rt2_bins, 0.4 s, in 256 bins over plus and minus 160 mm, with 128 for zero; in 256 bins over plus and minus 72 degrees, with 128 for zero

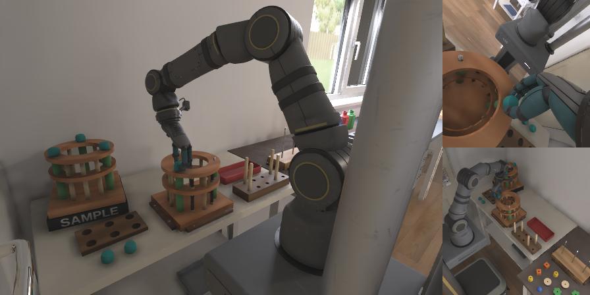R 415 96 172, 21 0 -98, -98 1 -21, 20, tips 13 23 104, 20 55 105, 5 56 105. Base. Camera -122 392 442, 73 -59 -34, -62 -78 3

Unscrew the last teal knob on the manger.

0 128 128 128 128 128 126 187 129 117 131 128 132 129 128 134 130 128 128 128
